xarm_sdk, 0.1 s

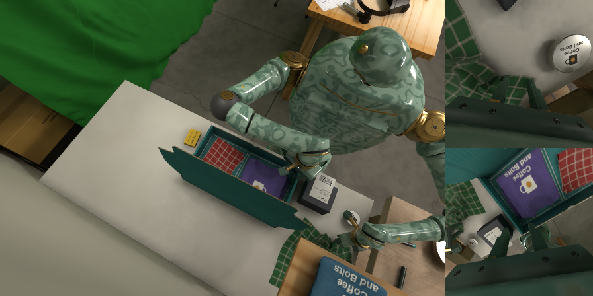R 381 -63 1009, -1 -1 -100, -35 -94 1, 40. L 458 246 797, 1 0 -100, -62 78 0, 38. Base. Camera 752 -172 1864, -35 -17 -92, -47 88 2
right.set_servo_cartesian([381.0, -63.2, 1009.1, 179.6, 0.2, -20.3])
right.set_gripper_position(307)
left.set_servo_cartesian([457.6, 246.2, 797.4, -179.9, 0.3, -141.7])
left.set_gripper_position(291)
base.move(0.0, 0.0, 0.0)

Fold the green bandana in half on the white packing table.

right.set_servo_cartesian([380.9, -63.1, 1009.1, 179.6, 0.2, -20.3])
left.set_servo_cartesian([458.1, 246.3, 793.8, -179.9, 0.3, -141.7])
base.move(0.0, -0.1, 0.0)
